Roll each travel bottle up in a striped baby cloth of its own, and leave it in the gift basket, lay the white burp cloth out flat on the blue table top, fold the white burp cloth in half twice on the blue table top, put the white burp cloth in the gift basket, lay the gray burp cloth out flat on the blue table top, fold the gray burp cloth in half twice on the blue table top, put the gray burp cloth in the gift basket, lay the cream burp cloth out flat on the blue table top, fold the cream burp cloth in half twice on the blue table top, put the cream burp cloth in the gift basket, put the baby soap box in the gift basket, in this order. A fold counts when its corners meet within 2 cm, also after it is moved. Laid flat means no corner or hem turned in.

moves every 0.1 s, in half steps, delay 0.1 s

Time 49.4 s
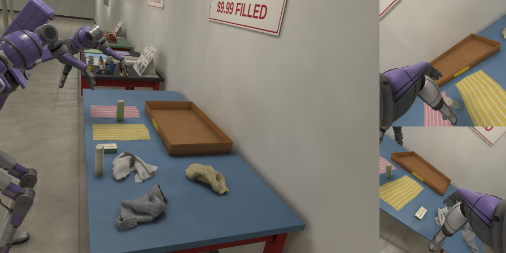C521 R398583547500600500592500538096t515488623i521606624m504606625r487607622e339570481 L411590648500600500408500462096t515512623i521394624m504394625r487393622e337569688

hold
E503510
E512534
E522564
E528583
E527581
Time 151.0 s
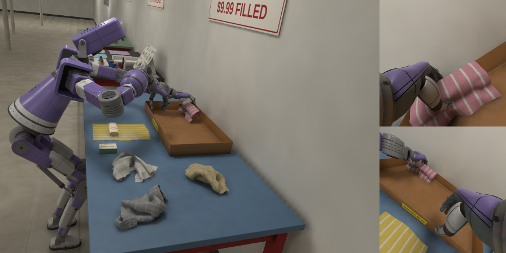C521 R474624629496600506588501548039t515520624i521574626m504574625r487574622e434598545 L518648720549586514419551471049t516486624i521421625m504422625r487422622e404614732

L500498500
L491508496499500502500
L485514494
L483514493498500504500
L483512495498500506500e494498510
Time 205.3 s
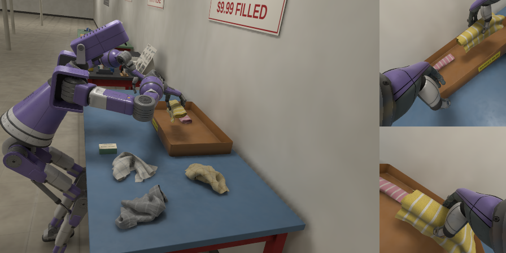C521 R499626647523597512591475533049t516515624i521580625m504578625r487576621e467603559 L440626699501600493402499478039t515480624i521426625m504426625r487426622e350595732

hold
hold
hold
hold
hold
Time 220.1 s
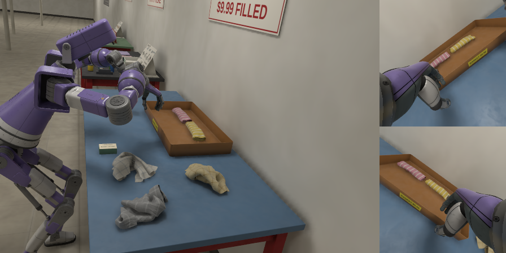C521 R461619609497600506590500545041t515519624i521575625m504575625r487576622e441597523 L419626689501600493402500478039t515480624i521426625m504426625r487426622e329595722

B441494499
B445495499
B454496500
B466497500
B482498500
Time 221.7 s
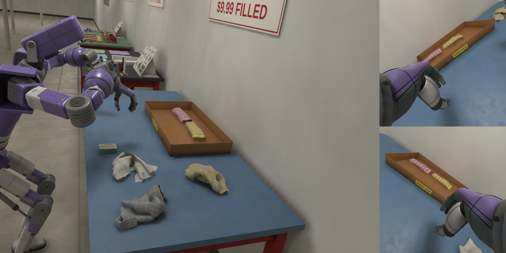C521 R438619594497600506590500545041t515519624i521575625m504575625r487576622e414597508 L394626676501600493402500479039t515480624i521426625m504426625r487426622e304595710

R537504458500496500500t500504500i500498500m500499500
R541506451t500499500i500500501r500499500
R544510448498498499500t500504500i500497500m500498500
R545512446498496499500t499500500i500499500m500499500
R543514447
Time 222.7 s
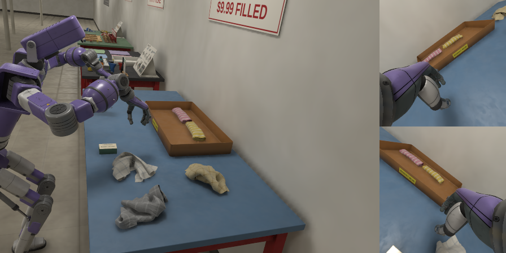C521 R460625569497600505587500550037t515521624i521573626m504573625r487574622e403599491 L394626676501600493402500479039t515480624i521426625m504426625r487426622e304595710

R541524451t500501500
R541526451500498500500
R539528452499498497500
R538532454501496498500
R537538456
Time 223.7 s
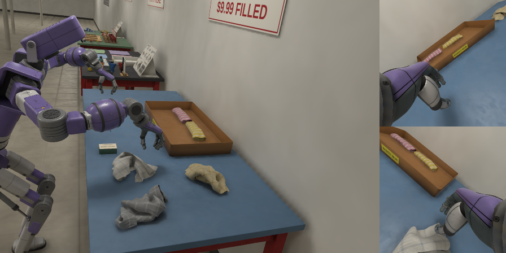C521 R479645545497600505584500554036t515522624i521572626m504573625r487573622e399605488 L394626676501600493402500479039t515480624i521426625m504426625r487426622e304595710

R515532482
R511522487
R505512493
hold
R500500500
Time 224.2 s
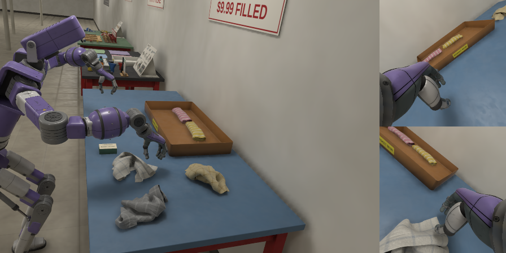C521 R482650542497600505584500555036t515522624i521572626m504573625r487573622e399606488 L394626676501600493402500479039t515480624i521426625m504426625r487426622e304595710

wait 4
R501498503
hold
hold
hold
R500504500
R500510500
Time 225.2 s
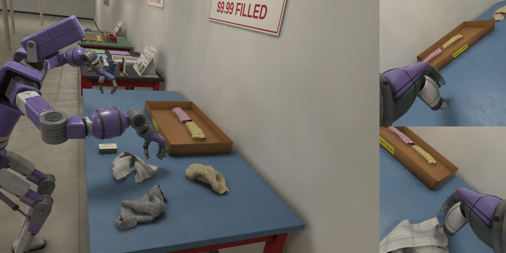C521 R482650542497600505584500555036t515522624i521572626m504573625r487573622e400606489 L394626676501600493402500479039t515480624i521426625m504426625r487426622e304595710

R499516502500502500500
R499520502500506500500
R499524502500506500500
R499528504500506500500
R499528504500506500500e500502500
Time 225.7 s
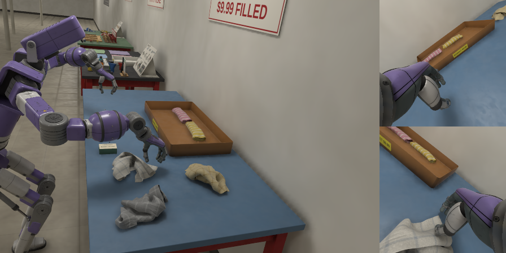C521 R482656543497600505586500551036t515522624i521572626m504573625r487573622e399608489 L394626676501600493402500479039t515480624i521426625m504426625r487426622e304595710

R501526504500508500500
R501524503
R499522502500504500500
R500518500500504500500
R500512500500504500500
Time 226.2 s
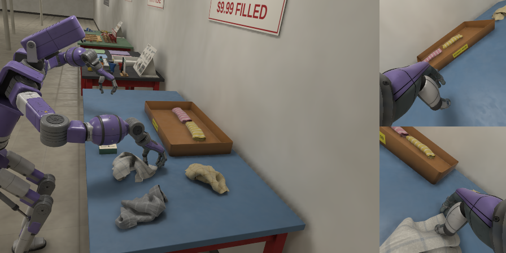C521 R482662543497600505588500547036t515522624i521572626m504573625r487573622e399609489 L394626676501600493402500479039t515480624i521426625m504426625r487426622e304595710

hold
R499502502
hold
R500500500
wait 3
R501500498
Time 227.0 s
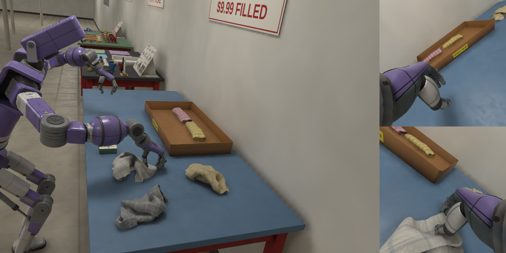C521 R482663543497600505589500546036t515522624i521572626m504573625r487573622e399609489 L394626676501600493402500479039t515480624i521426625m504426625r487426622e304595710

hold
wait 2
R500502500
R500504500
R500506500
R500508500
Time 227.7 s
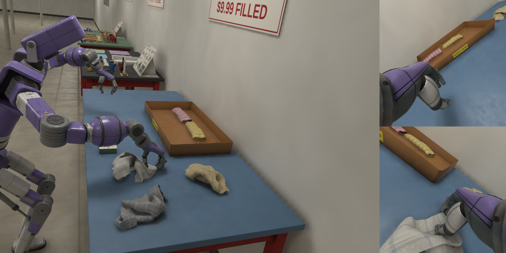C521 R482663543498600505589500546036t515521624i521572626m504572625r487573622e399610489 L393626676501600493402500479039t515480624i521426625m504426625r487426622e304595710

hold
R500510500
hold
R500508500
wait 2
Rt500504500i500494500m500495500r500495500
hold
Ri500494500m500495500r500495500
Rt500505500i500494500m500495500r500495500
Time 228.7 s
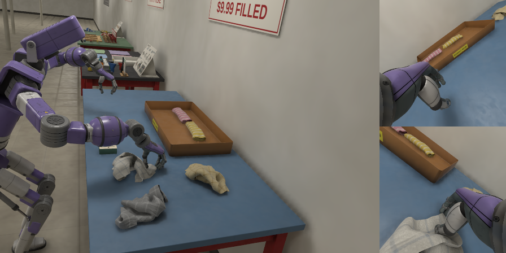C521 R482663543497600505589500546030t515522624i521566626m504567625r487568622e400610489 L393626676501600493402500479039t515480624i521426625m504426625r487426622e304595710

Ri500494500m500495500r500495500
Rt500505500i500494500m500495500r500495500
Rt500506500i500494500m500495500r500495500
R500508500t500506500i500494500m500495500r500495500
Rt500507500i500494500m500495500r500495500
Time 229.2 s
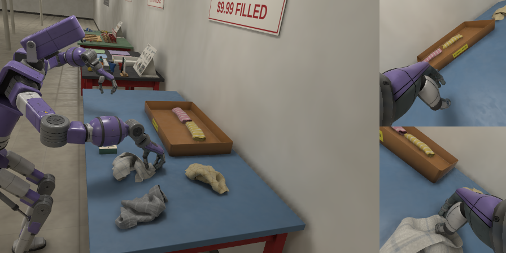C521 R482663543497600505589500546017t515526625i521557626m504559625r487560622e400610489 L393626676501600493402500479039t515480624i521426625m504426625r487426622e304595710

Rt500507500i500493500m500495500r500495500
R500508500t500507499i500493499m500495500r500495500
Rt500508499i500493498m500495500r500494500
Rt500507500m500495500r500494500
Rt500506500m500495500r500494500
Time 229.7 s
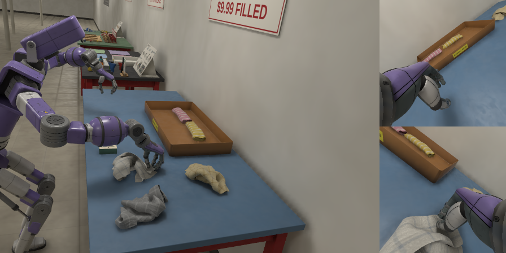C521 R482663543497600505589500546002t515533625i521548625m504552626r487551622e399610489 L393626676501600493402500479039t515480624i521426625m504426625r487426622e304595710

Rt500503499i500499500
Rt501517494i499492497m500495497
Rt503530488i498484493m501492495
Rt504538482i497479490m501490494
Rm501489494
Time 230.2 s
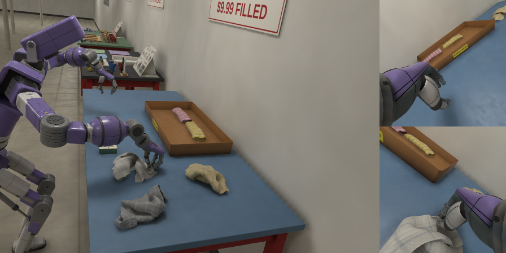C521 R482663543497600505589500546000t515534625i521548625m504550625r487547622e399610489 L393626676501600493402500479039t515480624i521426625m504426625r487426622e304595710

Rt505538481
Rt505539481
Ri497479489m503489494
hold
Rm503488494
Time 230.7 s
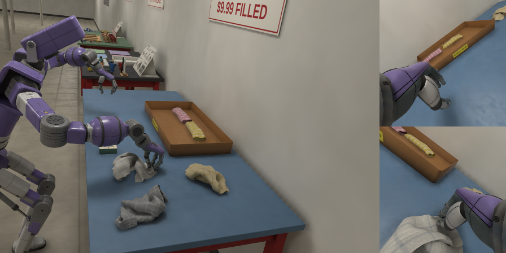C521 R482663543497600505589500546000t515534625i521548625m503550626r487547622e399610489 L393626676501600493402500479039t515480624i521426625m504426625r487426622e304595710

hold
hold
hold
R498498499
R496486499
R494468498501498498500
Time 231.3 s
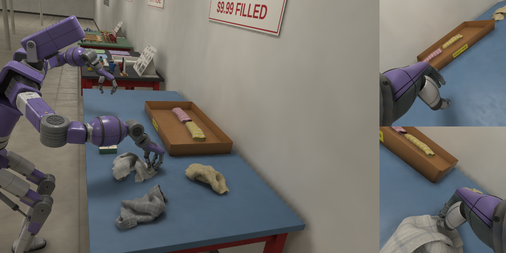C521 R482662543497600505589500546000t515534625i521549625m502549626r487547622e399609489 L394626676501600493402500479039t515480624i521426625m504426625r487426622e304595710

R492454497501496496500
R491444497502496494500
R491436497505496493500
R491434497505496493500
R491432497505496493500
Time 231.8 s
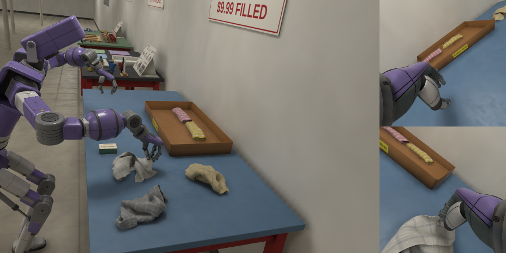C521 R480647542502600507587494549000t515534625i521549625m502549626r487547622e396605485 L394626676501600493402500479039t515480624i521426625m504426625r487426622e304595710

R490432498505494491500
R490432498509494488500
R489432500509492486500
R487432502512492485500
R487434502512492483500
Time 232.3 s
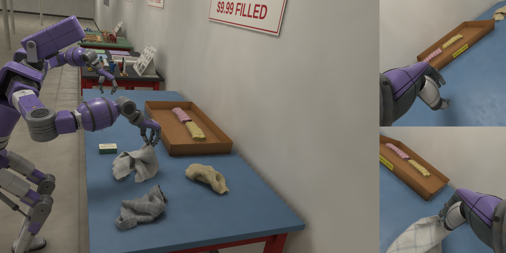C521 R477631543512598514583483553000t515534625i521549625m502550626r487547622e391600480 L394626676501600493402500479039t515480624i521426625m504426625r487426622e304595710

R488436504512492483500
R490434505512492483500
R490434505512494483500
R491434507513494481500
R491434507513494481500
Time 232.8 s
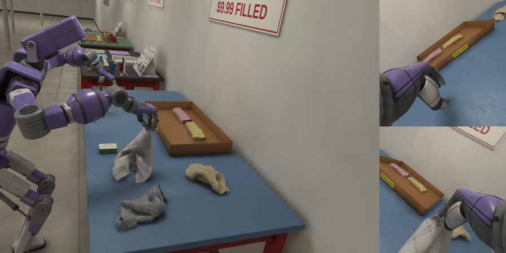C521 R475611544527592527574462555000t515535625i521549625m502549626r487547622e386597476 L394626676501600493402500479039t515480624i521426625m504426625r487426622e304595710

R492436510512494483500
R495434509511496483500
R494436511510496484500
R491434512512496483500e494488494
R490436516512496483500e493488495
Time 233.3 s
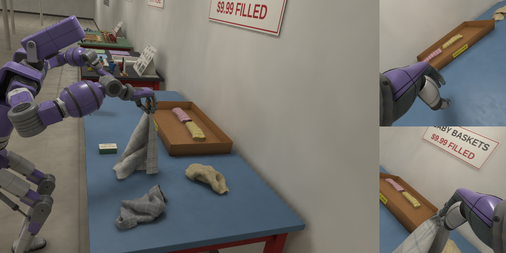C521 R473594547539584537565446553000t515535625i521549625m502549626r487547622e384595475 L394626676501600493402500479039t515480624i521426625m504426625r487426622e304595710

R490436516512498483500
R492438516512498483500
R491436518513498481500
R491436520513498481500
R489440519512498483500
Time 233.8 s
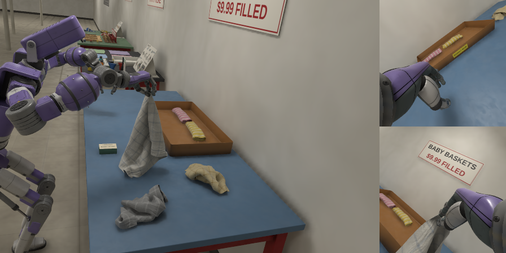C521 R471578552550573546555432548000t515535625i521549625m502549626r487547622e384593475 L394626676501600493402500479039t515480624i521426625m504426625r487426622e304595710

R489446517512498485500
R492454516511500487500
R496464511508500490500
R497476509505500493500
R499488504
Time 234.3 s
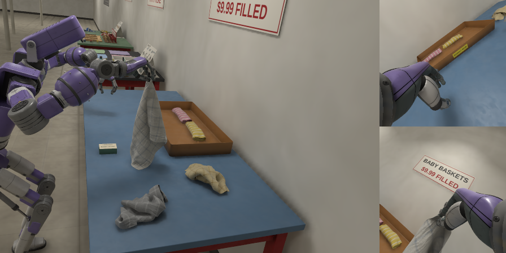C521 R469565556557563553547422542000t515536625i521549625m502549626r487547622e386593476 L394626676501600493402500479039t515480624i521426625m504426625r487426622e304595710

R497496501501500498500
hold
hold
hold
hold
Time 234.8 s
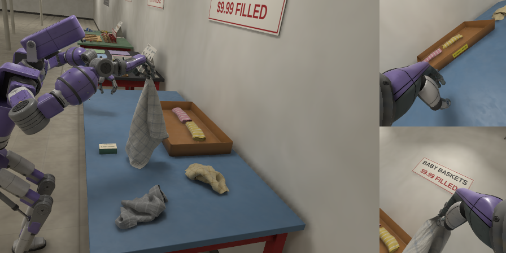C521 R469564556558562553546421542000t515536625i521549625m502549626r487547622e386593476 L394626676501600493402500479039t515480624i521426625m504426625r487426622e304595710

hold
hold
hold
hold
hold
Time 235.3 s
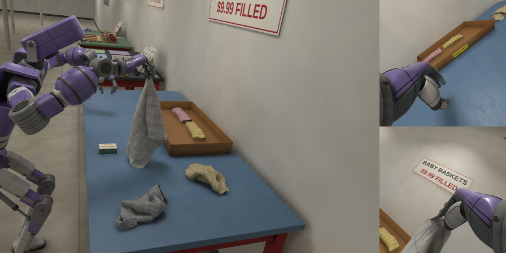C521 R469564556558562553546421542000t515536625i521549625m502549626r487547622e386593476 L394626676501600493402500479039t515480624i521426625m504426625r487426622e304595710

hold
hold
hold
hold
hold
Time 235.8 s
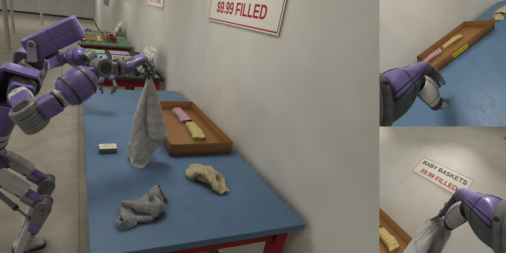C521 R469564556558562553546421542000t515536625i521549625m502549626r487547622e386593476 L394626676501600493402500479039t515480624i521426625m504426625r487426622e304595710

hold
hold
hold
hold
hold
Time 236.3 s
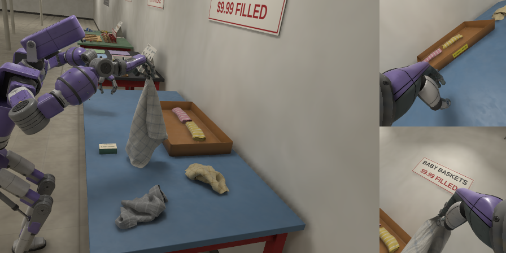C521 R469564556558562553546421542000t515536625i521549625m502549626r487547622e386593476 L394626676501600493402500479039t515480624i521426625m504426625r487426622e304595710

hold
hold
hold
hold
hold
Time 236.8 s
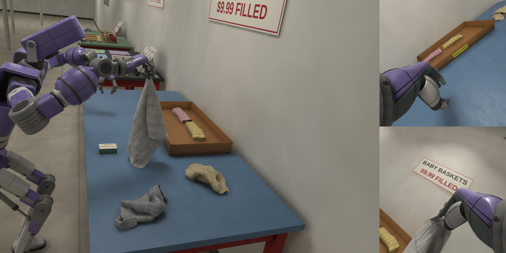C521 R469564556558562553546421542000t515536625i521549625m502549626r487547622e386593476 L394626676501600493402500479039t515480624i521426625m504426625r487426622e304595710

hold
hold
hold
hold
hold
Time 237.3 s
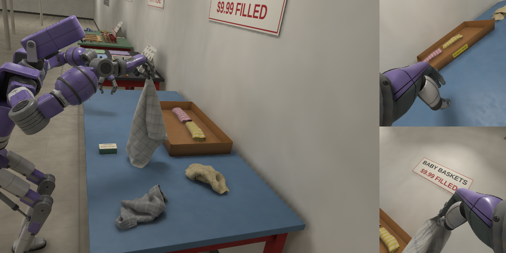C521 R469564556558562553546421542000t515536625i521549625m502549626r487547622e386593476 L394626676501600493402500479039t515480624i521426625m504426625r487426622e304595710

hold
hold
R501496509
R500494517501498498500
R498490529
R497486537501498498500
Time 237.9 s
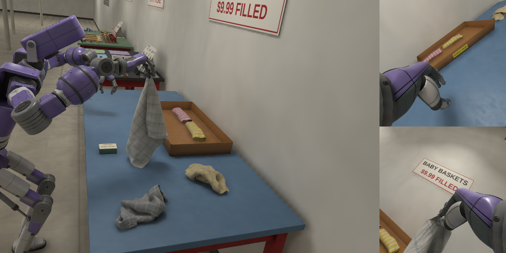C521 R469563561558561554545421542000t516536625i521549625m502549626r487547622e388594477 L394626676501600493402500479039t515480624i521426625m504426625r487426622e304595710

R494482547503496499500e530498522
R492480552503496499500e532496524
R490482556503496499500
R488482557501496498500
R486486557501496498500
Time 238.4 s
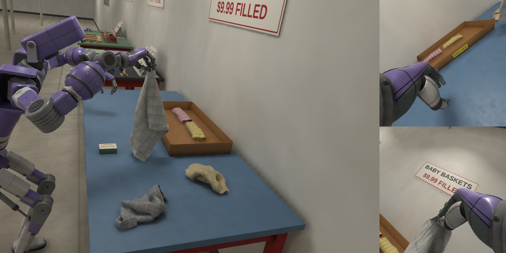C521 R467558573557560556543420542000t516536625i521549625m502549626r487547622e397593484 L394626676501600493402500479039t515480624i521426625m504426625r487426622e304595710

R482488555503496499500
R480494556503496499500
R478496556501496498500
R476498555501494498500
R474500554503494499500
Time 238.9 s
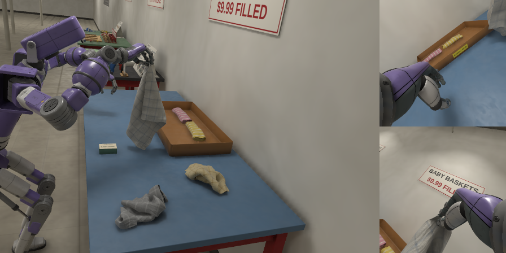C521 R461557588555558559540419543000t516536625i521549625m502549626r487547622e404594492 L394626676501600493402500479039t515480624i521426625m504426625r487426622e304595710

R473502552503496499500
R469502550501496498500
R467500550501496498500e518498526
R465498549501494498500e518494528
R464500547
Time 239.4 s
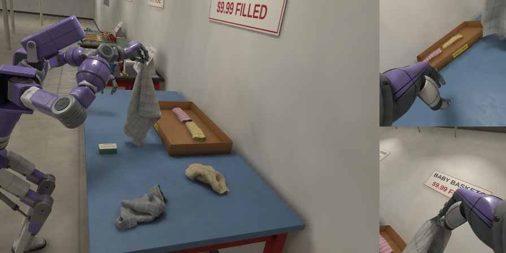C521 R453557602554557562537418543000t516536625i521549625m502549626r487547622e410594500 L394626676501600493402500479039t515480624i521426625m504426625r487426622e304595710

R464500547502496501500
R462500546503496499500
R461500543501494498500
R464500536
R468500531500496500500
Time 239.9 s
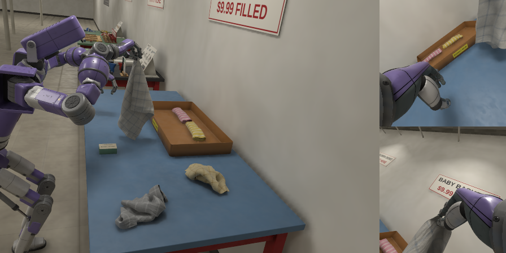C521 R443557613551556565535417544000t516536625i521549625m502549626r487547622e414593509 L394626676501600493402500479039t515480624i521426625m504426625r487426622e304595710

R474500525
R481500517
R491500507
hold
hold
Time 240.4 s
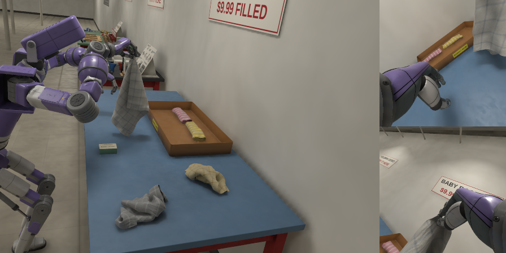C521 R439557617551556565534417544000t516536625i521549625m502549626r487547622e416593513 L394626676501600493402500479039t515480624i521426625m504426625r487426622e304595710

hold
hold
hold
hold
hold
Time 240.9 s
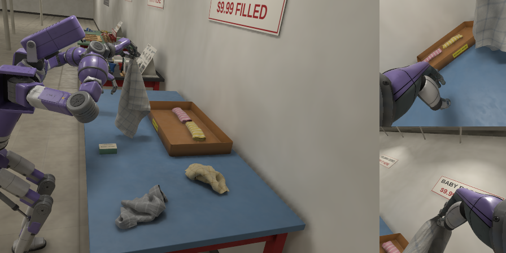C521 R439557617551556565534417544000t516536625i521549625m502549626r487547622e416593512 L394626676501600493402500479039t515480624i521426625m504426625r487426622e304595710

hold
hold
hold
hold
hold
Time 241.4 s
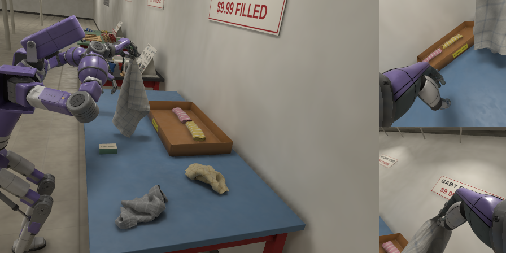C521 R439557617551556565534417544000t516536625i521549625m502549626r487547622e416593512 L394626676501600493402500479039t515480624i521426625m504426625r487426622e304595710

hold
hold
hold
hold
hold
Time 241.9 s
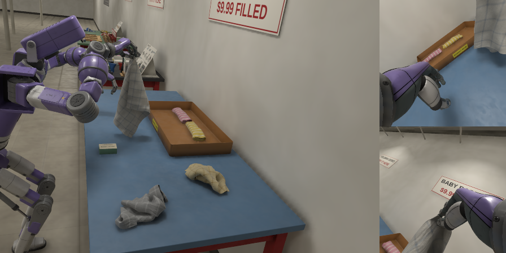C521 R439557617551556565534417544000t516536625i521549625m502549626r487547622e416593512 L394626676501600493402500479039t515480624i521426625m504426625r487426622e304595710

hold
hold
hold
hold
hold
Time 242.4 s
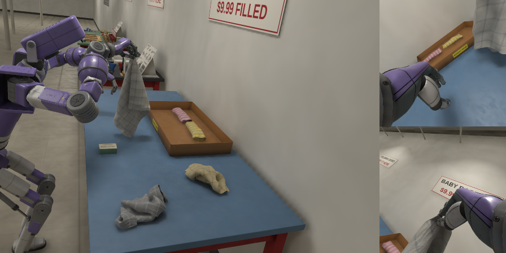C521 R439557617551556565534417544000t516536625i521549625m502549626r487547622e416593512 L394626676501600493402500479039t515480624i521426625m504426625r487426622e304595710

hold
hold
hold
hold
hold
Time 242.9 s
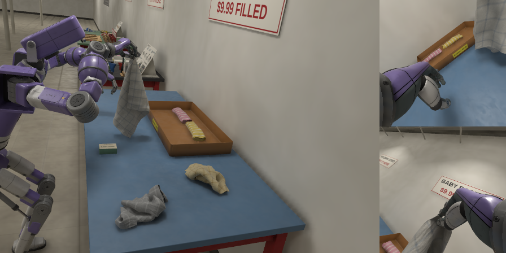C521 R439557617551556565534417544000t516536625i521549625m502549626r487547622e416593512 L394626676501600493402500479039t515480624i521426625m504426625r487426622e304595710

hold
hold
hold
hold
hold
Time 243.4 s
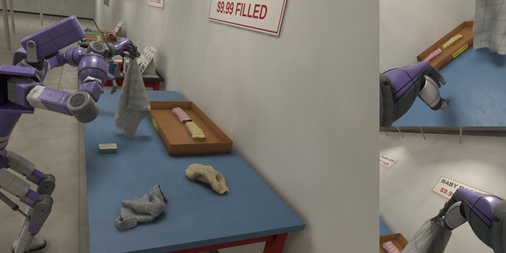C521 R439557617551556565534417544000t516536625i521549625m502549626r487547622e416593512 L394626676501600493402500479039t515480624i521426625m504426625r487426622e304595710

hold
hold
hold
hold
hold
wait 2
